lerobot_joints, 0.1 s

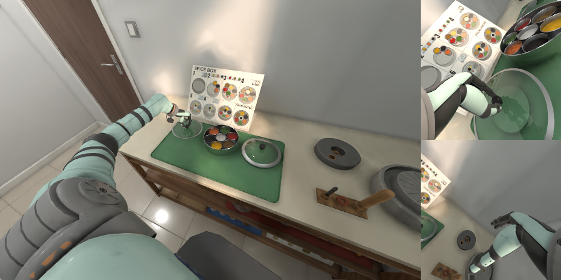R joints 139 59 -90 78 -110 104 -164, 522 -137 537, 0 0 -100, 100 0 0, 81, tips 13 -10 103, 18 89 104, 3 90 105. L joints 29 65 -15 72 102 -67 -11, 538 489 63, 0 0 -100, -93 37 0, 7, tips 13 -23 104, 14 -50 106, 6 -37 57. Torso joints 262. Base. Head 32 42. Camera 119 46 569, 56 39 -73, 52 -85 -6
{"right_j1.pos": 138.5, "right_j2.pos": 58.6, "right_j3.pos": -90.3, "right_j4.pos": 77.6, "right_j5.pos": -109.9, "right_j6.pos": 103.6, "right_j7.pos": -164.4, "right_grip.pos": 100, "right_thumb_x.pos": 12.6, "right_thumb_y.pos": -10.3, "right_thumb_z.pos": 103.3, "right_index_x.pos": 17.8, "right_index_y.pos": 89.0, "right_index_z.pos": 104.3, "right_middle_x.pos": 3.4, "right_middle_y.pos": 89.6, "right_middle_z.pos": 105.3, "left_j1.pos": 28.8, "left_j2.pos": 65.2, "left_j3.pos": -15.2, "left_j4.pos": 71.6, "left_j5.pos": 102.0, "left_j6.pos": -66.6, "left_j7.pos": -10.9, "left_grip.pos": 9, "left_thumb_x.pos": 12.8, "left_thumb_y.pos": -23.4, "left_thumb_z.pos": 104.0, "left_index_x.pos": 13.7, "left_index_y.pos": -49.7, "left_index_z.pos": 105.7, "left_middle_x.pos": 5.7, "left_middle_y.pos": -36.8, "left_middle_z.pos": 56.8, "t1.pos": 262.4, "forward.pos": 0.0, "left.pos": 0.0, "turn_left.pos": 0.0, "pan.pos": 31.8, "tilt.pos": 41.9}

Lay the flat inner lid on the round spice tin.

{"right_j1.pos": 138.4, "right_j2.pos": 58.6, "right_j3.pos": -90.3, "right_j4.pos": 77.6, "right_j5.pos": -109.9, "right_j6.pos": 103.5, "right_j7.pos": -164.4, "right_grip.pos": 100, "right_thumb_x.pos": 12.6, "right_thumb_y.pos": -10.3, "right_thumb_z.pos": 103.3, "right_index_x.pos": 17.8, "right_index_y.pos": 89.0, "right_index_z.pos": 104.3, "right_middle_x.pos": 3.4, "right_middle_y.pos": 89.6, "right_middle_z.pos": 105.3, "left_j1.pos": 29.7, "left_j2.pos": 66.9, "left_j3.pos": -16.5, "left_j4.pos": 77.2, "left_j5.pos": 100.5, "left_j6.pos": -67.4, "left_j7.pos": -3.8, "left_grip.pos": 0, "left_thumb_x.pos": 14.5, "left_thumb_y.pos": -36.2, "left_thumb_z.pos": 100.4, "left_index_x.pos": 15.3, "left_index_y.pos": -37.5, "left_index_z.pos": 101.4, "left_middle_x.pos": 5.6, "left_middle_y.pos": -36.8, "left_middle_z.pos": 55.6, "t1.pos": 262.5, "forward.pos": 0.0, "left.pos": -0.1, "turn_left.pos": 0.0, "pan.pos": 31.8, "tilt.pos": 41.9}
